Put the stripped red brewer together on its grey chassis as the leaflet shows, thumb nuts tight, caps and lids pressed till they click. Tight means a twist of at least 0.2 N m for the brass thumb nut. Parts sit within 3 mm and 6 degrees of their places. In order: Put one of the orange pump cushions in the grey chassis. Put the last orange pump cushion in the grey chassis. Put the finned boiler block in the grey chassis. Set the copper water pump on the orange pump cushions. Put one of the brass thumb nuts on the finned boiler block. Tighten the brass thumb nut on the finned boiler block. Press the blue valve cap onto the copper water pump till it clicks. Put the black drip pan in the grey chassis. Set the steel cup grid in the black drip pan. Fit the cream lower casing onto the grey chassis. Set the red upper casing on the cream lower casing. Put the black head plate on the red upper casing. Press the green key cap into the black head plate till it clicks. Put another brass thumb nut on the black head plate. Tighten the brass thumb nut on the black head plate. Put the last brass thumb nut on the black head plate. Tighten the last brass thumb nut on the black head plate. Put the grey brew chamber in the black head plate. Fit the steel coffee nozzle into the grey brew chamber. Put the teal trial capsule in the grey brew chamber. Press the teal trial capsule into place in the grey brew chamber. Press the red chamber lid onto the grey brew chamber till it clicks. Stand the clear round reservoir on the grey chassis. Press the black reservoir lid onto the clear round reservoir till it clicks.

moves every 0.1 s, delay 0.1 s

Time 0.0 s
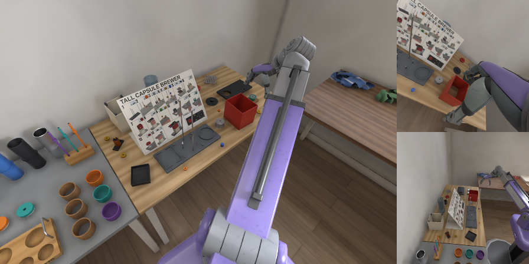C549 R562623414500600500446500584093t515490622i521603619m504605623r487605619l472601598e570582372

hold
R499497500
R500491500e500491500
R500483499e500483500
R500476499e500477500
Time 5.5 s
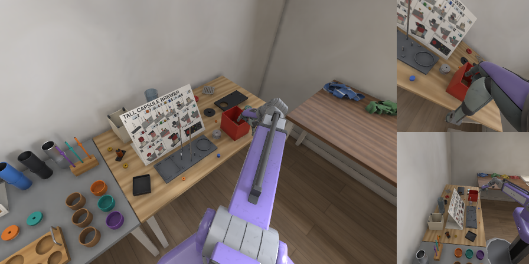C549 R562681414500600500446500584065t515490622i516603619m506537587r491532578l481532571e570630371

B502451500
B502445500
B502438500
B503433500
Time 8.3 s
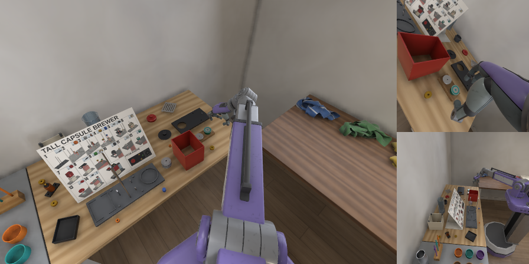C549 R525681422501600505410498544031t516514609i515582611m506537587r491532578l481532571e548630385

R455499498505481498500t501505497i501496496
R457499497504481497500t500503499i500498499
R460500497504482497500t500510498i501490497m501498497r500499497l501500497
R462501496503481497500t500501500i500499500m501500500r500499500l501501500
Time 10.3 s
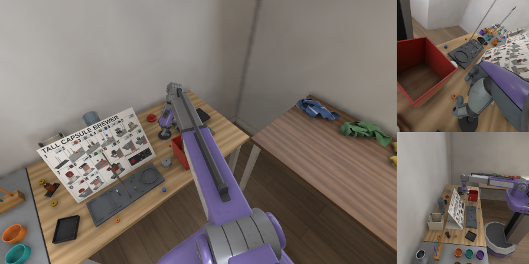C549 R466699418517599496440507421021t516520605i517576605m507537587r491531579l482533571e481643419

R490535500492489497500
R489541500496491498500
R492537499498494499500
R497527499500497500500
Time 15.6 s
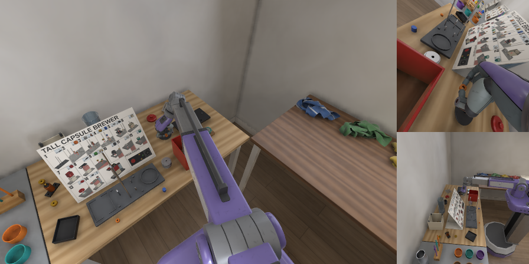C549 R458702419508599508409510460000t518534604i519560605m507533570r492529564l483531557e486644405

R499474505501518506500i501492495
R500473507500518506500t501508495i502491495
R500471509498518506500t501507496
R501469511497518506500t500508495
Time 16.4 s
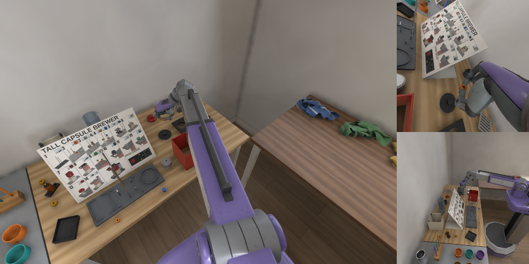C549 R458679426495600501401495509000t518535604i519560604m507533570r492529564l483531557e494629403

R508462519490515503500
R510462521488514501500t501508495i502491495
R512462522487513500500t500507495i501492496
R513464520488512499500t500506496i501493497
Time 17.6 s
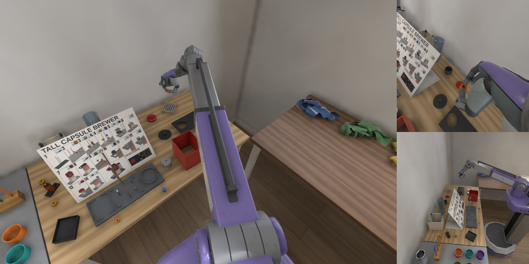C549 R466649442487597478414500551000t518535604i518561604m507533571r492529564l483531557e502605417

B492515500
B488523500
B483531500
B479538500
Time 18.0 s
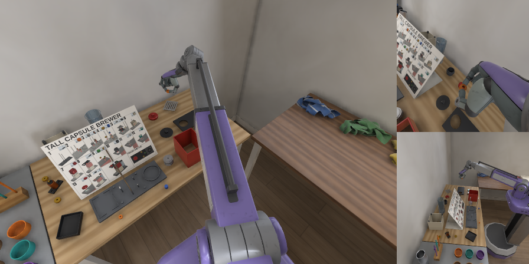C549 R465649441487597478414500551000t518535604i518561604m507533571r492529564l483531557e501605416

B476545500
B474550500
B471554500
B469556500
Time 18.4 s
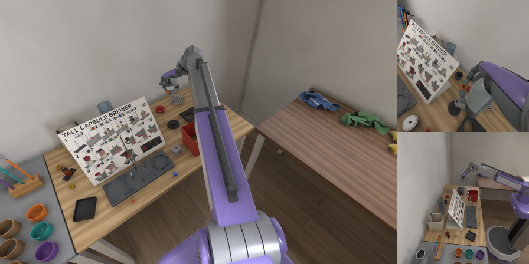C549 R466649441487597478414500551000t518535604i518561604m507533571r492529564l483531557e500605414

B468558500
B469558500
B469558500
B470556500
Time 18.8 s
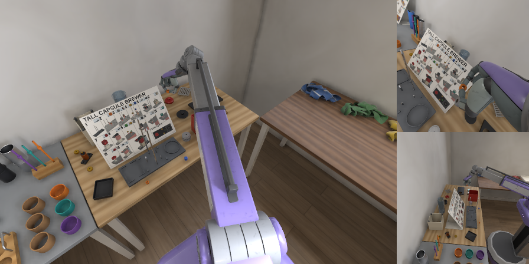C549 R465649442487597478414500551000t518535604i518561604m507533571r492529564l483531557e500605414

B472551501
B475547501
B478541500
B481535500
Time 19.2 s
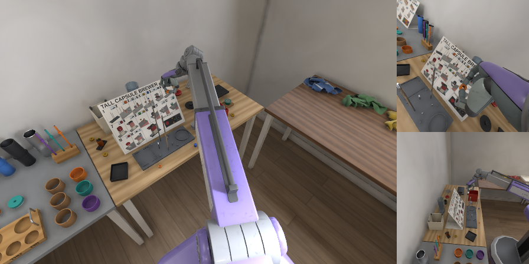C549 R466649442488597478414500551000t518535604i518561604m507533571r492529564l483531557e502605418

B485527500
B490519500
B495510500
hold
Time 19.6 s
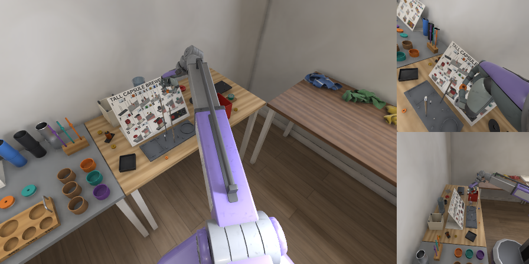C549 R466649442488597478414500551000t518535604i518561604m507533571r492529564l483531557e502605418

hold
hold
hold
R500514499
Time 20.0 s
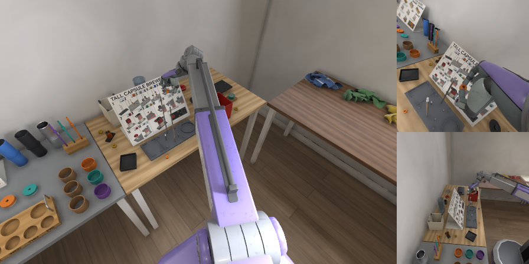C549 R465649442488597478414500551000t518535604i518561604m507533571r492529564l483531557e502605417

R501531499
R501544500
R501548500t499503497i501494497
R500551499t499504497i502493497
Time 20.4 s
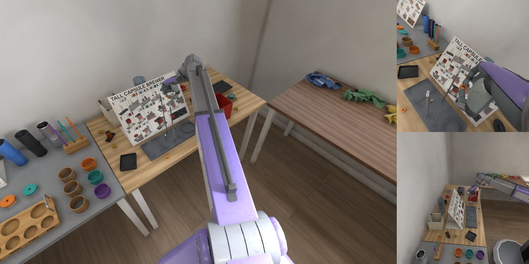C549 R466661442487597478414500551000t518535604i518561604m507533571r492529564l483531557e502614417

R500551499t499505497i502492496
R500551500t500506496i502491495m500500499
R500551500501501500500t500507496i501490495
R501550499t500508495i501489494
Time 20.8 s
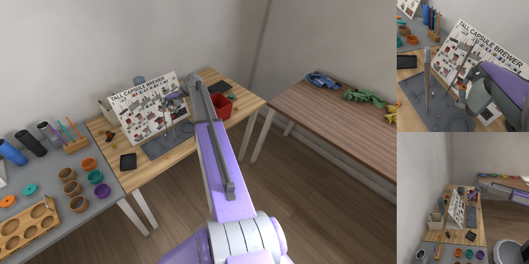C549 R465686442487597478414500551000t517535604i520560604m507533570r492529564l483531557e502639417

R501550499
R501548499
R500542499i502490495
R500532499
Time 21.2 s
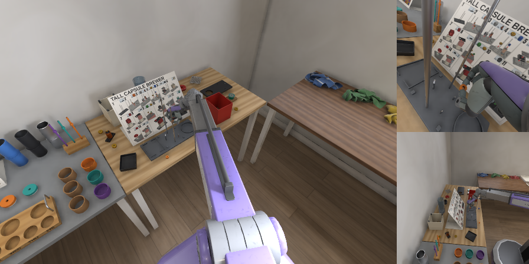C549 R465705442487597478414500551000t517535604i519560604m507533570r492529564l483531557e502652417

R500523500
R501513500t501507495i502491495
Rt501504497i501494497r500500498
Rt500503497i500495498
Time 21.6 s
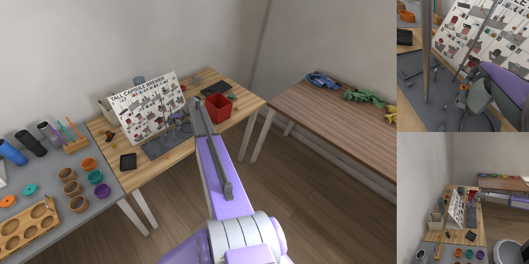C549 R465716442487597478414500551000t517535604i519560604m507533570r492529564l483531557e502662418

R500498499m500500501r500500499
hold
Ri501494497
hold
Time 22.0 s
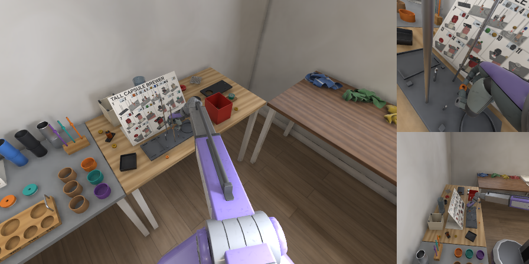C549 R465716442487597478414500551000t517535604i518561605m507533570r492529564l483531557e501662418

R500499499
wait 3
R500502500
R500504501
R501504501
R501503500
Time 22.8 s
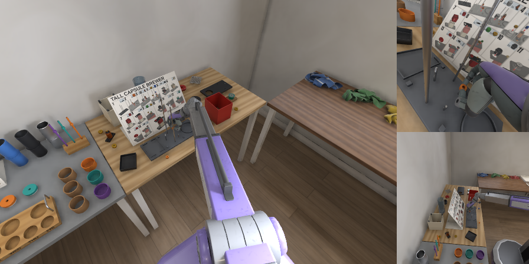C549 R465717442487597478414500551000t517535604i518561605m507533571r492529564l483531557e501663418

R501503499
R500503499
R500503499
R500503499
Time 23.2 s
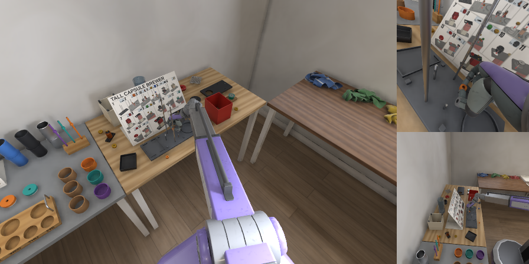C549 R465719442487597478414500551000t517535604i518561605m507533571r492529564l483531557e501664418

R500504500
R501504500
R501505500
R500505499t500503498
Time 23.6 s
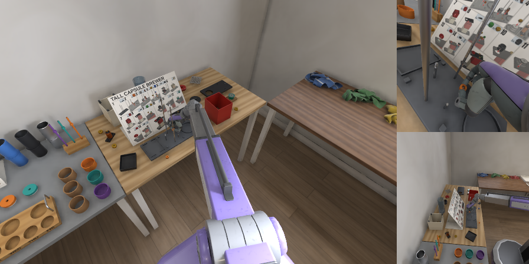C549 R465721442487597478414500551000t517535604i518561605m507533571r492529564l483531557e501667418

R500505499
R500505499m500500501l501500502
R501505500
R501504500
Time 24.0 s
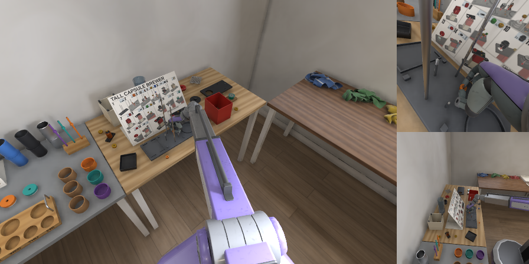C549 R465724442487597478414500551000t517535604i518561605m507532571r492529564l483531557e501669418

hold
R500500499
Rl500500501
Ri501494497
Ri501495497
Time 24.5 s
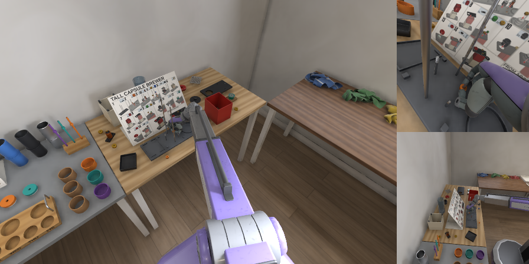C549 R465725442487597478414500551000t517535604i518561605m507532571r492529565l483531557e501669418

Rt500501499i500498499r500500499l501500500
R500499500t500499500i500501500r500500501
R500498500r500500501
Rt500499500i500501500r500500499
R501497499t500499500i500501500r500500499
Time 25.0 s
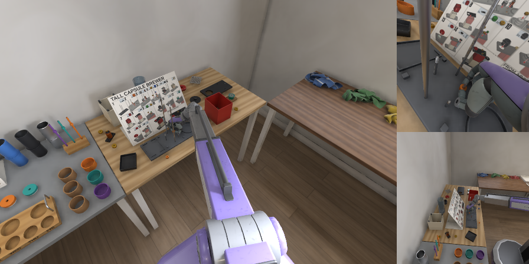C549 R465725442487597478414500551000t517533604i518562605m507533571r493529565l483531557e501669418

R501494499t500496500i499503500
R500484499t500492501i499507501m500501503r499500503l500500502
R500473499t500491501i499509500m500502506r499501507l499501509
R500461499500501500500t499491502i499510500m500502510r499501505l499501507
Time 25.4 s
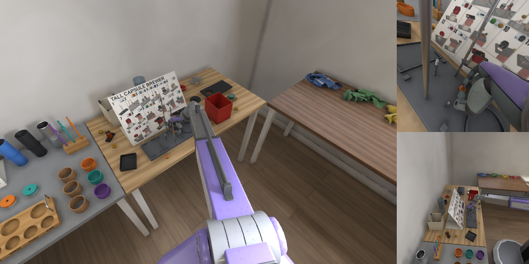C549 R465720442487597478414500551008t517527605i518568606m507533573r492529567l483530559e501664418

R501453498t499494501m499502511r500500503
R501448498500502500500r500501503l501500505
R500445498m500502505l501500505
R500443497500502500500r499501503
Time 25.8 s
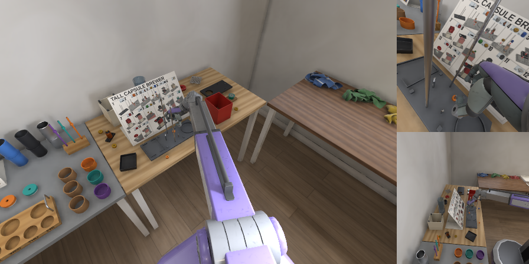C549 R465700442487597479415500553020t517520606i517576605m506535585r492530573l482531566e501645416

R500443497r499501503
R500443498499502501500r499501503l500501502
R500443498499502501500
R501443498500502500500r500500501l500501502
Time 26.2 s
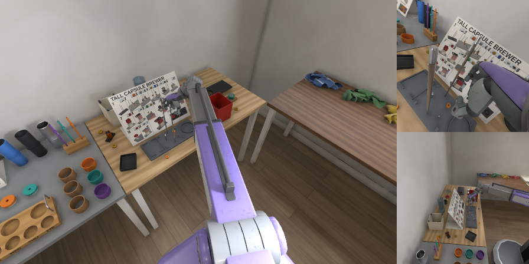C549 R465679441486597479417500555021t516520606i517576605m507536586r491531577l482531569e501630414

R501444497500503500500
R500446494499507500500
R499450490499511501500
R499464487500515501500
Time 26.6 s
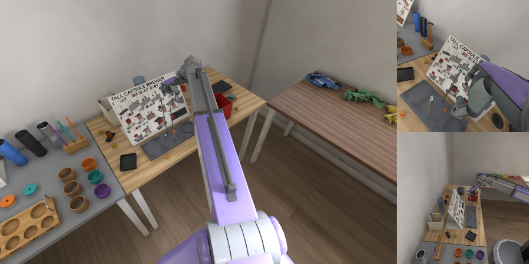C549 R465653439485597480422501562021t516520606i517576605m507537586r491531579l482532570e501605409

R500478485500518500500
R500489484500519500500
R499494484500520500500
R498498484500520500500
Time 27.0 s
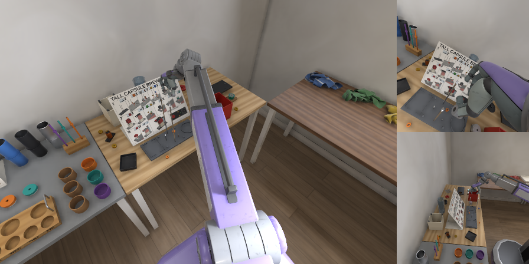C549 R464644434480597484438500578021t516520606i517576605m507537586r491531579l482532570e499601398

R499500484500519500500
R499500483500519500500
R499501484500519500500
R499502484501519500500
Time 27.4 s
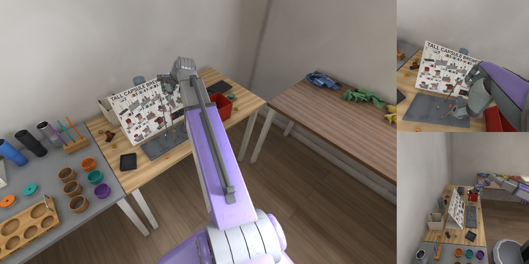C549 R463644427476597491466500594021t516520606i517576605m507537586r491531579l482532570e494601381

R499503484501519499500
R499503484500519499500
R499503484500519500500
R499503484500519500500
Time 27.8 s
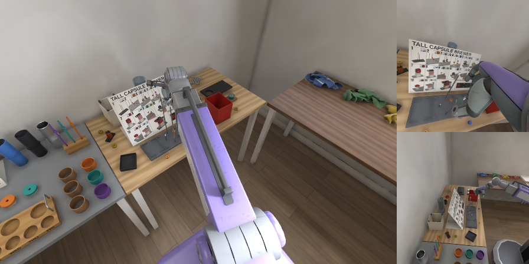C549 R463645421475597499494500600021t516520606i517576605m507537586r491531579l482532570e488603369

R498503484500519500500
R498504485500520500500
R498505485499520500500
R498506485499519500500
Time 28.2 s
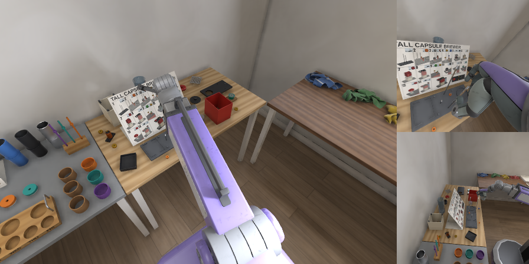C549 R462647415475597506523500597021t516520606i517576605m507537586r491531579l482532570e481605361

R497510486500519499500
R496521488500519499500
R496532490499519500500
R497544490499517500500
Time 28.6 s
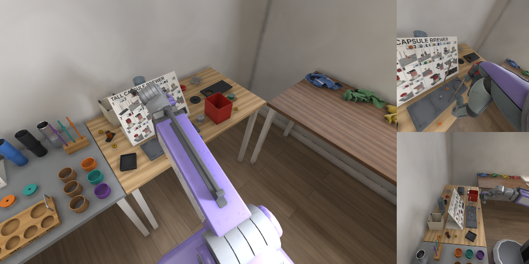C549 R461652410478597512547499588021t516520606i517576605m507537586r491531579l482532570e475608356

R498551490500513500500
R499554489500511500500
R501554488499511500500
R502553488499511500500
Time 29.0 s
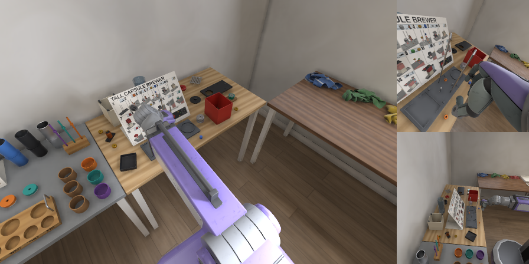C549 R459673406481597517565500576021t516520606i517576605m507537586r491531579l482532570e469625353

R503553488500511500500
R502553489500510500500
R500553491499510500500
R499550492499510500500
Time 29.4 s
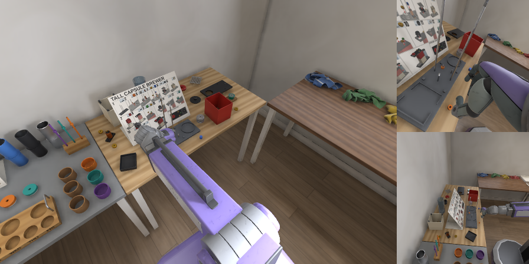C549 R460700400484597520577500564021t516520606i517576605m507537587r491531579l482532570e464649351

R500546493499509499500
R501537495499506500500
R501526498499503500500
R501513499
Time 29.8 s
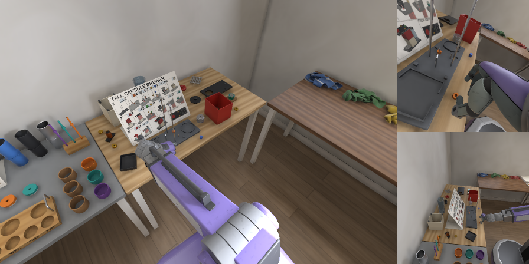C549 R460718398486597521584500555021t516520606i517576605m507537587r491531579l482532570e460662351

R500504499
hold
R501499500
hold
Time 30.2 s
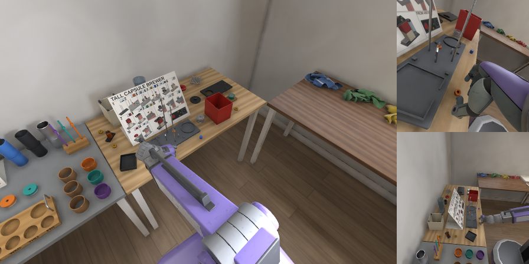C549 R460720398487597521584500554021t516520606i517576605m507537587r491531579l482532570e460663351

hold
hold
R501500501
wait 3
R501508500t500503499i500496500
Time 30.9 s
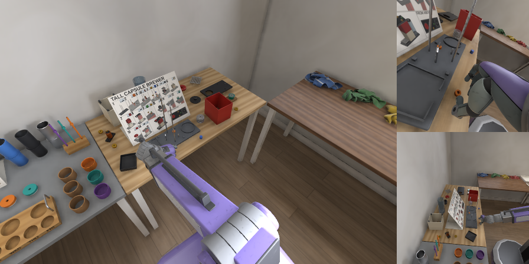C549 R460720398487597521584500554021t516520606i517576605m507537587r491531579l482532570e460663352

R500517501t500504498i500495500
R500518501t501504498i501495500
R500513501t501504499
R500509500t501504499i501494498m500499499r500500498l501500499
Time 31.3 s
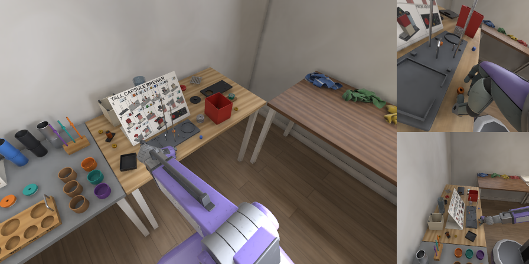C549 R460727399487597521584500554015t517524604i517571605m507537586r491531579l482532570e460669352

R501505500t500500501i500499500m499500500r500500499l501501500
Rt500501500i500498500
R501500500i499502501m500500501
Rl500500501
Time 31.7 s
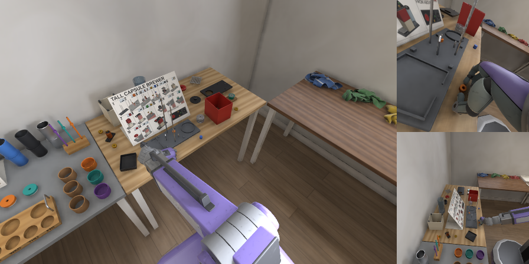C549 R460729399487597521584500554010t517527604i518568604m506536587r491532578l482532570e460670353

Ri499503501
Rt500501500i500500501
R501500500500501501500t500505500i500496500
hold
Rt500504500i500496500
Ri500496500
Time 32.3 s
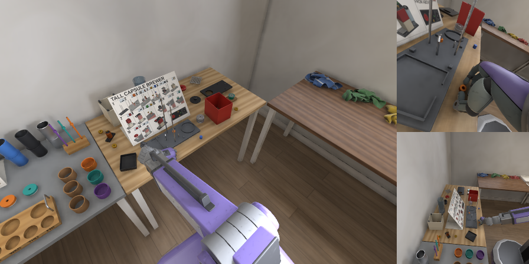C549 R460729399486597521584500554004t517531604i518565604m506536587r491532578l482532570e460670353

Rt500502500i500496500
Rt500502500i501496499
Rt500501500i500499500
Rt501502498i501497498m500500499r500499498l501500499
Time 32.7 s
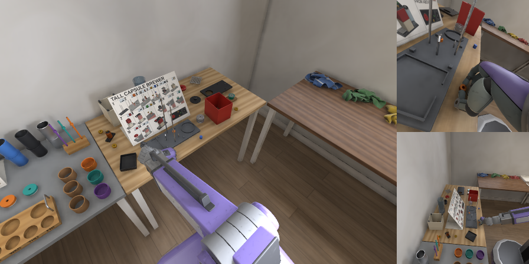C549 R460729399486597521584500554001t517533604i518561604m506536587r491532578l482532570e460670353

Rt501505497i501493496m500498496r500499496l501499496
Rt501508496i502491495l502499496
Rt500504498i501495497m500498496r500499496l502499496
Rt500501499i500498499m500498496r500499496l502500496
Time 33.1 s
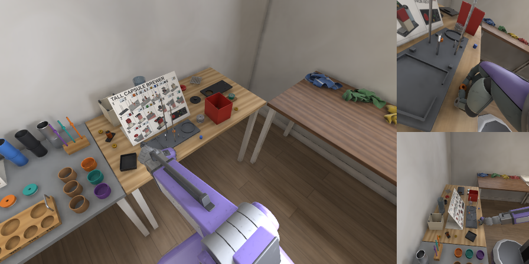C549 R460729399486597521584500554000t518534603i519560603m506534583r491531575l483531566e460670353

R501498500t500501499m500498496r500499496l501500496
R501488500500499500500m500499496r500499496l501499496
R501475501500498500500m500499496r500499496l500500497
R502463504501496500500m500499496r500499496l500500497
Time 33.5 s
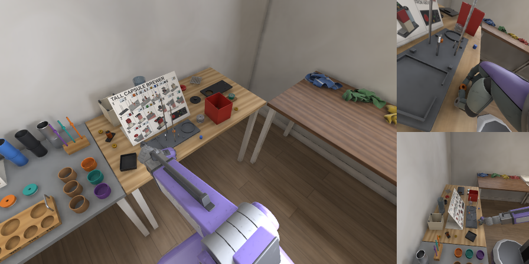C549 R460727399486597521584500554000t518534603i519561604m507532579r492529571l484531562e460669352

R504456506501493500500t500502499i501496499m500499496r500499496
R505451508500491500500m500500497r500500496
R505447509500490500500t500503498i501495498m500500497r500500496l501500499
R504446509500490500500t500504497i501494496
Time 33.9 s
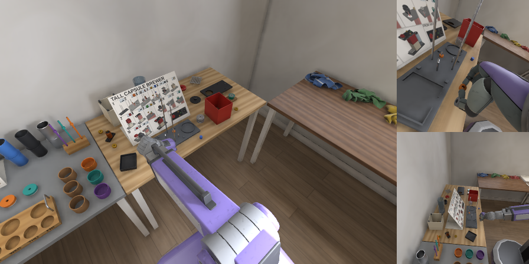C549 R461706401484597519578500563000t518534604i519561604m507532574r492529567l483531558e465649352

R504446509501491500500t500505497i501493496m500500497r500500497
R503447511501491500500i501492496m500501498
R502448513501490500500t500506496i501492496m500501498
R502447513500490500500r500501497
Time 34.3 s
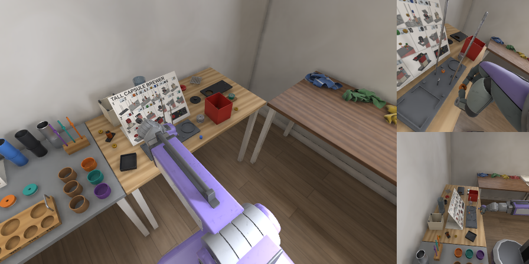C549 R462683406482597517568500573000t518534604i519560604m507532571r492528565l484531557e470631354

R503447512500490500500
R505446511501489501500t500506496
R507447509501488501500
R509452510501486500500
